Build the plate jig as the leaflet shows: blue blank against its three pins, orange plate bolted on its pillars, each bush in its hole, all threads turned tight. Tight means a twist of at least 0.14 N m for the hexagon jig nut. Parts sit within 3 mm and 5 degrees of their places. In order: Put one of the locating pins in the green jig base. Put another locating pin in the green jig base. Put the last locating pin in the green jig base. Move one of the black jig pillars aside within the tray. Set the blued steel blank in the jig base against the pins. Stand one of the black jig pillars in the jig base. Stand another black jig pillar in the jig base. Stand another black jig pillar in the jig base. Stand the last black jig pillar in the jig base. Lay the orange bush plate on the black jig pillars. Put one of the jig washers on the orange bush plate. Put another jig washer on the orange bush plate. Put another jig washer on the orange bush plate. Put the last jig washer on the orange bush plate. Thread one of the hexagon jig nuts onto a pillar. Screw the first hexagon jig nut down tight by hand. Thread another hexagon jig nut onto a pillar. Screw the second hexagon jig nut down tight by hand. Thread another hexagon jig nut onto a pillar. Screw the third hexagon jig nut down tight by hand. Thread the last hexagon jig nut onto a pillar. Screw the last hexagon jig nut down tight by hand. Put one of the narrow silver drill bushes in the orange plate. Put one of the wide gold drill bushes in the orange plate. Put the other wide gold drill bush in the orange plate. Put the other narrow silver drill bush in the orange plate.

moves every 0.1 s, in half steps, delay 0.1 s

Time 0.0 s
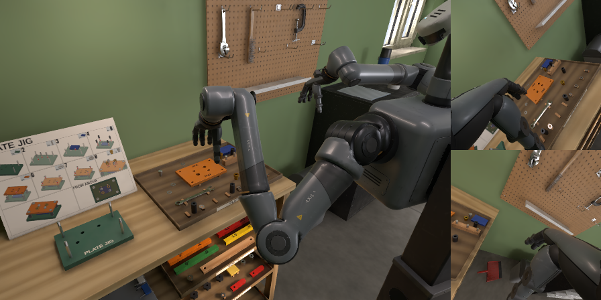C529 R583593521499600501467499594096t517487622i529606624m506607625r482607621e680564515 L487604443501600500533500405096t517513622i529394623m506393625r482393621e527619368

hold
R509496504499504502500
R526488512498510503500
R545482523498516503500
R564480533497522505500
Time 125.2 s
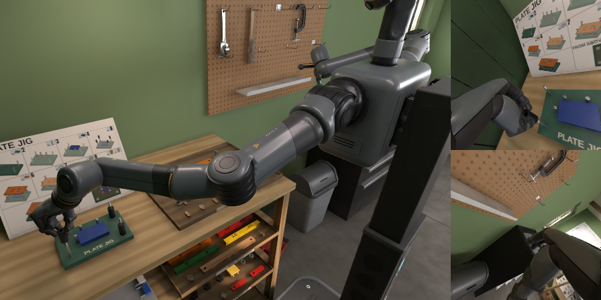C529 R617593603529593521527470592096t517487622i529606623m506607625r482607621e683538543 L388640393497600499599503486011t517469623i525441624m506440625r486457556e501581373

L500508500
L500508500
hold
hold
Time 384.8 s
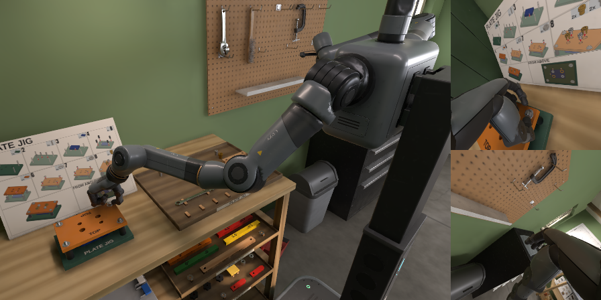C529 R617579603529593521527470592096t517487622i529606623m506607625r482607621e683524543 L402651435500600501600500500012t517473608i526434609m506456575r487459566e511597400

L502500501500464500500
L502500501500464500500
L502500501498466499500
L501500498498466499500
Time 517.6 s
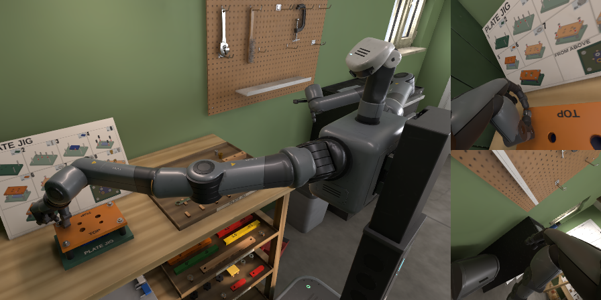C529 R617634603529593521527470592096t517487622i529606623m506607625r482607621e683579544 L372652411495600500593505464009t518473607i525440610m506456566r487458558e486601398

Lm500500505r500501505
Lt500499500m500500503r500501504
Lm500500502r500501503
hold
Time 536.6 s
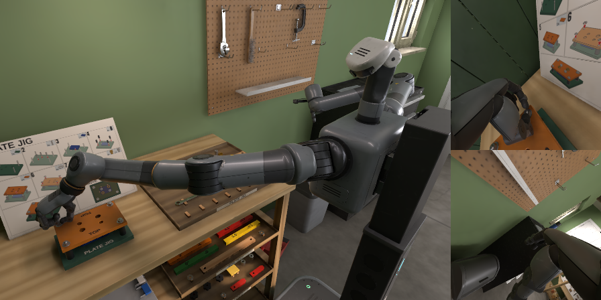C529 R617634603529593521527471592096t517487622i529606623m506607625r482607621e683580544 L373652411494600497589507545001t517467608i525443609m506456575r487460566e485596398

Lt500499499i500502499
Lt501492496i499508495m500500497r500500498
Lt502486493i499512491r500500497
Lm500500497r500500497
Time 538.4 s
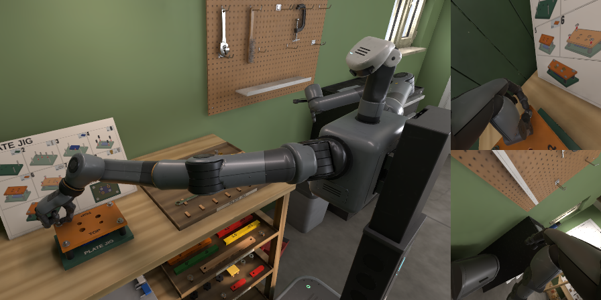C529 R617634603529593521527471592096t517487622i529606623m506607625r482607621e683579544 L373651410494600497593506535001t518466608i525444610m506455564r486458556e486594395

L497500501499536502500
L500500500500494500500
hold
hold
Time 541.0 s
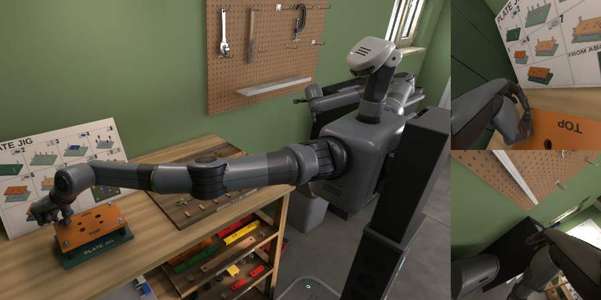C529 R617634603529593521527471592096t517487622i529606623m506607625r482607621e683579544 L372651411494600500599506485002t518468609i525443610m506455563r486458556e487594392

Lt500503500i500497500
Lt500506500i500493499m500500502r500501502
Lm500501505r500501505
Lt499502499m500502507r500500506
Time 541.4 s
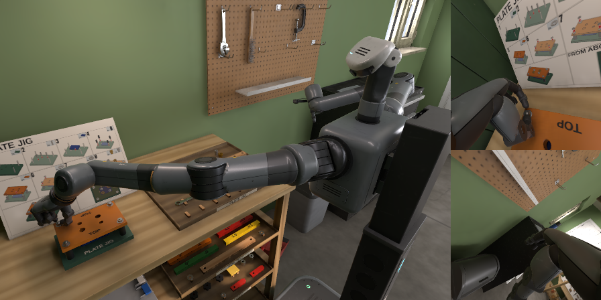C529 R617634603529593521527471592096t517487622i529606623m506607625r482607621e683579544 L372652411494600500599506485008t518471608i525439610m506455564r487458557e487594391

Lt499499499m500501507r500501506
Lm500500506r500501505
Lr500501504
hold
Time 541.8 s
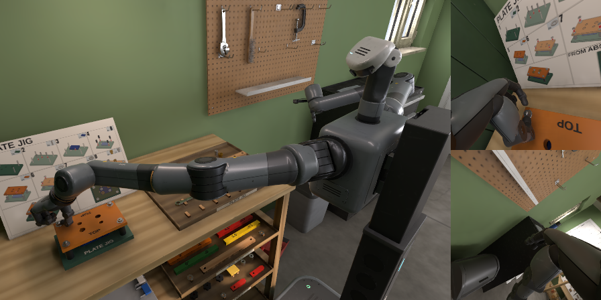C529 R617634603529593521527471592096t517487622i529606623m506607625r482607621e683579544 L372652411494600500599506485011t517473608i526435609m506457573r487459564e487594391

hold
L501496498500488500500t500501500m500500501
L502492497500474500500
L501492498500470500500
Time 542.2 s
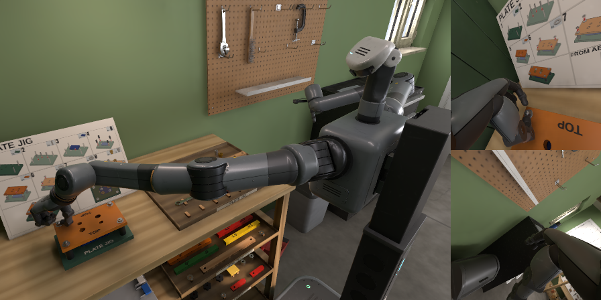C529 R617634603529593521527471592096t517487622i529606623m506607625r482607621e683579544 L372651410494600499599506491011t517473607i526435609m506456575r487460566e487594391

L500496500500470500500
L500500500500468500500
L500500500500468500500
L501502498500470500500
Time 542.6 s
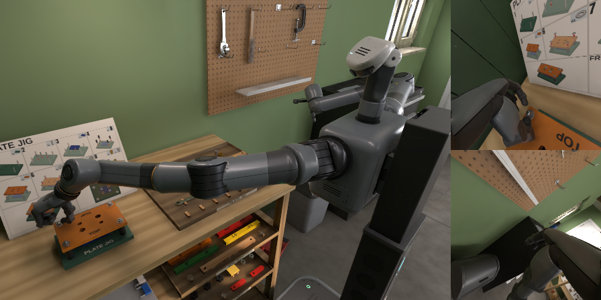C529 R617634603529593521527471592096t517487622i529606623m506607625r482607621e683579544 L372650410494600498599506514012t517473607i526435609m506456575r487460566e487593391

L503502499500470500500
Re500500500 L502500501500474500500e495498518
L500498500500480500500
L500500500500488500500
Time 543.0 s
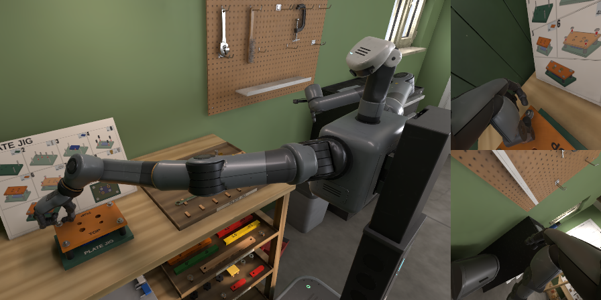C529 R617634603529593521527471592096t517487622i529606623m506607625r482607621e683579544 L373650410494600497594506534012t517473607i526435609m506456575r487460566e486594394

L502502501498494499500
hold
hold
hold
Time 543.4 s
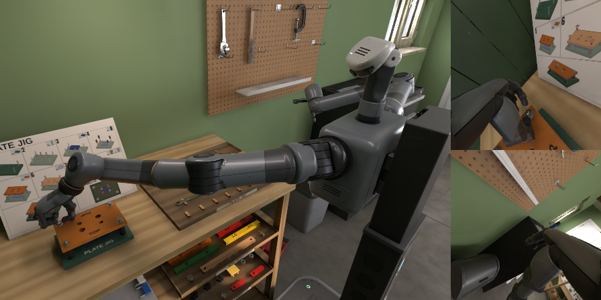C529 R617634603529593521527471592096t517487622i529606623m506607625r482607621e683579544 L373651410495600497592506538012t517473607i526435609m506456575r487460566e486594396

L500502500t500499500i500501499
L502504501
L502504501
L500502500499498502500t500499500
hold
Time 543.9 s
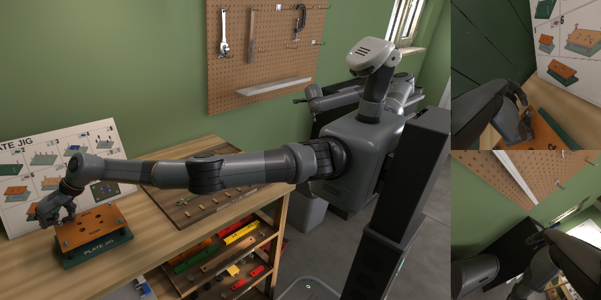C529 R617634603529593521527471592096t517487622i529606623m506607625r482607621e683579544 L373651410495600496592506538010t517473607i526435608m506456575r487460566e486594396

Lt500496500i500504500
Lt500496500
Lt500496500i500504500
Li500504500
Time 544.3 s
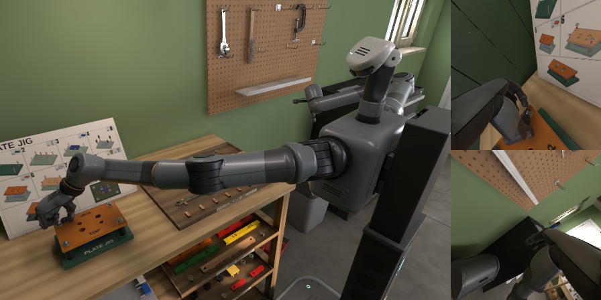C529 R617634603529593521527471592096t517487622i529606623m506607625r482607621e683579544 L373651410494600496592507538005t517469608i525439608m506456575r487460566e486594396

Li500504500
Lt500498500i500504500
Lt500497500i500504500
Lt500496500i500499500
Lt500498499i500503499
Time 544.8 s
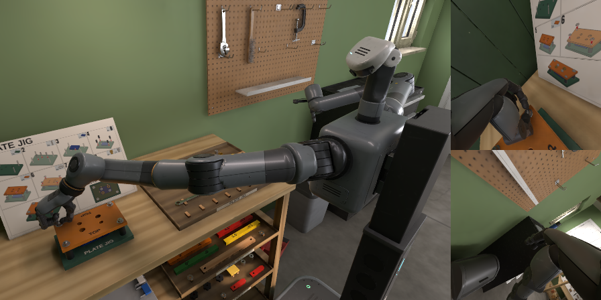C529 R617634603529593521527471592096t517487622i529606623m506607625r482607621e683579544 L373651410494600496592507538001t517467608i525443609m506456575r487460566e486594396

Lt501492496i499509495m500500497r500500498
Lt502488493i499514492r500500497
Lt503486493i499514491m500500497r500500497
Lt503485492i499515491m500500497r500500497
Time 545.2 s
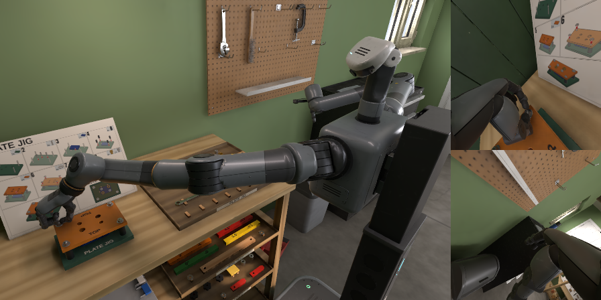C529 R617634603529593521527471592096t517487622i529606623m506607625r482607621e683579544 L373651410494600496592507538000t517466608i525443609m506456573r487460565e486594396

Lm500500497r500500497
Lm500500497r500500497
Lt503484491i499516489m500500497r500500497
Lt503483491i499517489m500500497
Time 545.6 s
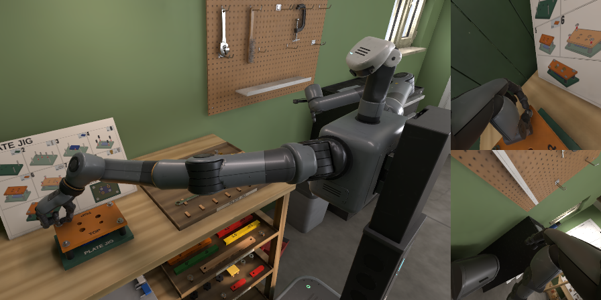C529 R617634603529593521527471592096t517487622i529606623m506607625r482607621e683579544 L373651410494600496592507538000t517466608i525443610m506456569r487460561e486594396

Lm500500497r500499497
Lm500500497
hold
Lm500499498r500499499
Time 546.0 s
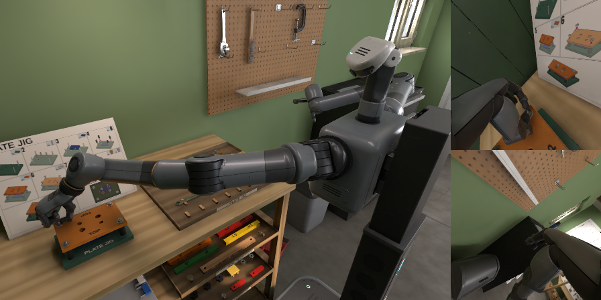C529 R617634603529593521527471592096t517487622i529606623m506607625r482607621e683579544 L373651410494600496592507538000t517466608i525443610m506456565r487459557e486594396

hold
hold
L500502500500514500500
L500500500500528500500
L500500500500534500500
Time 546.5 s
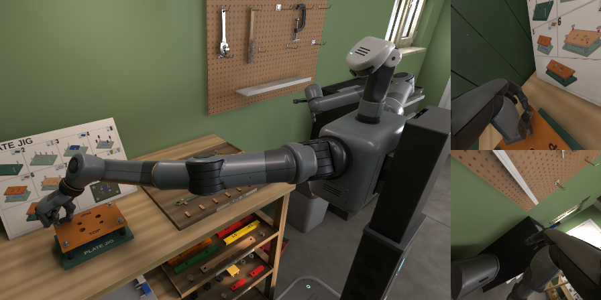C529 R617634603529593521527471592096t517487622i529606623m506607625r482607621e683579544 L373651410494600496595507532000t517466608i525443610m506455563r486458556e486594395

L500500500500532500500
L499500502500520500500
hold
hold
